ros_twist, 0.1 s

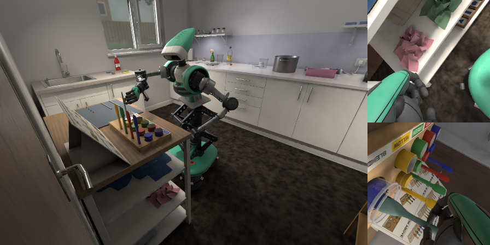R 592 202 1002, 96 11 -24, -12 99 -1, 1, tips 18 34 106, 19 56 108, 7 44 64, -10 43 56, -22 42 51. L 173 334 515, -43 0 -90, -90 0 43, 12, tips 17 -28 107, 18 -67 108, 6 -43 74, -10 -40 66, -22 -39 59. Base. Camera 669 1226 1347, -38 -80 -46, -90 44 -3

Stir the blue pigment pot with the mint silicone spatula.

right_twist: {linear: {x: -0.095, y: -0.036, z: -0.001}, angular: {x: 0.00, y: 0.00, z: 0.00}}
right_gripper: {position: 0.000}
right_thumb: {thumb_x: -0.010, thumb_y: -0.010, thumb_z: 0.010}
right_index: {index_x: -0.010, index_y: 0.010, index_z: 0.010}
right_middle: {middle_x: 0.000, middle_y: 0.000, middle_z: 0.000}
right_ring: {ring_x: 0.000, ring_y: 0.000, ring_z: 0.000}
right_little: {little_x: 0.000, little_y: 0.000, little_z: 0.000}
left_twist: {linear: {x: 0.000, y: 0.000, z: 0.000}, angular: {x: 0.00, y: 0.00, z: 0.00}}
left_gripper: {position: 0.012}
left_thumb: {thumb_x: 0.000, thumb_y: 0.000, thumb_z: 0.000}
left_index: {index_x: 0.000, index_y: 0.000, index_z: 0.000}
left_middle: {middle_x: 0.000, middle_y: 0.000, middle_z: 0.000}
left_ring: {ring_x: 0.000, ring_y: 0.000, ring_z: 0.000}
left_little: {little_x: 0.000, little_y: 0.000, little_z: 0.000}
cmd_vel: {linear: {x: 0.000, y: 0.000}, angular: {z: 0.00}}
